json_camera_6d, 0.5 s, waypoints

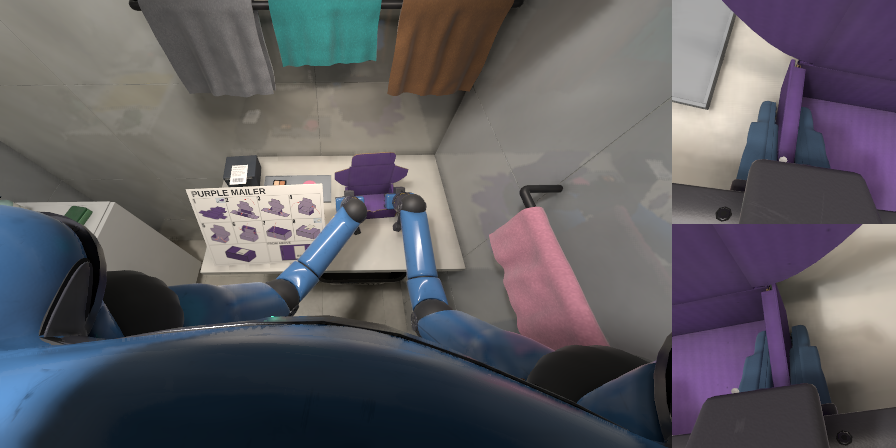R 212 -103 937, -6 -23 97, 100 -7 4, 14. L 42 -91 930, -5 -24 97, 100 -7 3, 14. Base. Camera 801, 0 -47 -88
{"right": {"position": [0.212, -0.103, 0.937], "rotation": [-0.055, -0.970, -0.237, 0.997, -0.067, 0.041], "gripper": 0.014}, "left": {"position": [0.042, -0.091, 0.930], "rotation": [-0.063, -0.967, -0.247, 0.997, -0.073, 0.033], "gripper": 0.014}, "base": [0.000, 0.000, 0.000]}

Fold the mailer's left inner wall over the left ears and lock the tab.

{"right": {"position": [0.212, -0.103, 0.937], "rotation": [-0.058, -0.967, -0.247, 0.997, -0.069, 0.037], "gripper": 0.054}, "left": {"position": [0.042, -0.092, 0.932], "rotation": [-0.065, -0.966, -0.249, 0.997, -0.076, 0.034], "gripper": 0.047}, "base": [0.000, 0.000, 0.000]}
